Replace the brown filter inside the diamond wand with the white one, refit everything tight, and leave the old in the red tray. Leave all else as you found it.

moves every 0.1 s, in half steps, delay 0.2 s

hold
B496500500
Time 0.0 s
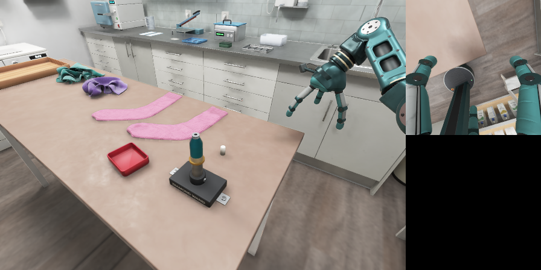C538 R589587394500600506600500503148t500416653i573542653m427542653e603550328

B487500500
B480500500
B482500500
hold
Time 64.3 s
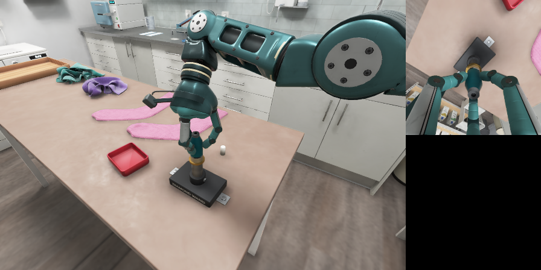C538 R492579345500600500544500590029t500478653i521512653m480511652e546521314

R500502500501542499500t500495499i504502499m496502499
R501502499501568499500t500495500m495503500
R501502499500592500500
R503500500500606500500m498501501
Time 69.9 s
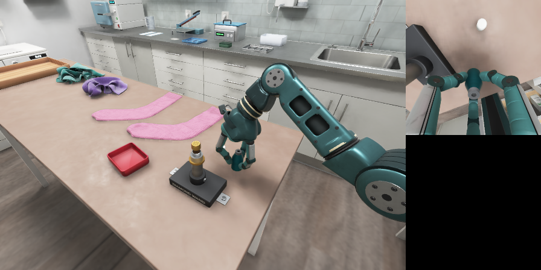C538 R521604354500600499600500491025t500479652i519511652m483510652e574567300

Ri481486488
Ri481486488
R500502500i481486489
R500512500i481486489
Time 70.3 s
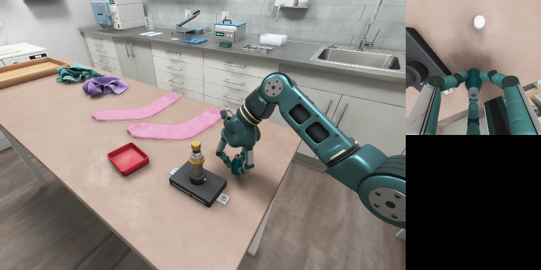C538 R521606354500600500599500490025t500479652i519511651m483510652e574567300

R500520500i481486489
R500520500i481486489
R499514501i481486489
R500508500i481486489
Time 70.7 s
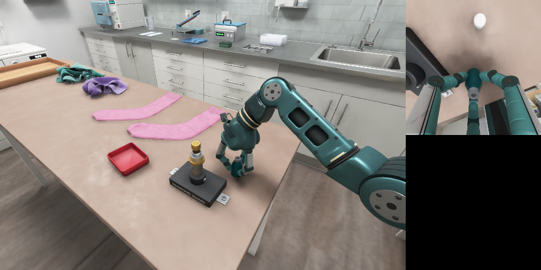C538 R521610354500600500599500490025t500479652i519511651m483510652e574568299

Ri481486489
Ri481486489
Ri481486489
Rt500513494i485489492m515491492
R500500500500502500500t500505499i495496498m505497498
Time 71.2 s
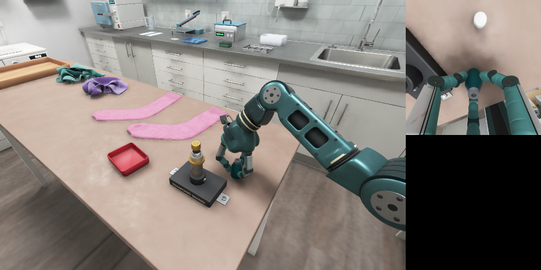C538 R521610354500600500599500490025t500479652i519511652m483510652e574568299

R500500500500504500500t500499500i501500500m499500500
R500500500500504500500t500499500
Rt500498500i501501500m499501500
Rt500498500i502501500m498501500
R499496501t500494500i505503500m494504500
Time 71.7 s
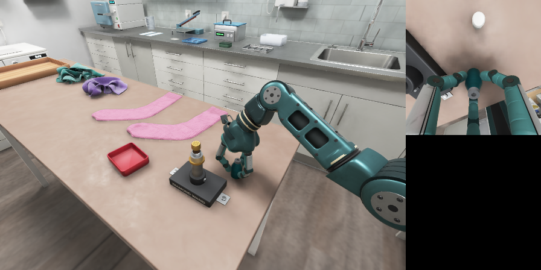C538 R521610354500600500599500487029t500477653i521512652m481511652e574568299

R499472501t500494499i506503500m493504500
R499442499i504502500
R496416499t500498500
R491400497
